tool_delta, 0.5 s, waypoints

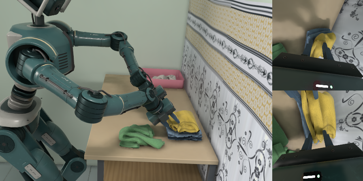R 193 578 1107, 64 70 32, 73 -68 5, 34. L 179 578 1215, 69 72 -8, 72 -69 6, 33. Base. Camera 646, 2 37 93, 100 -6 0

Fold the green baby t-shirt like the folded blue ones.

R514485458509500502500 L497484455509500499500
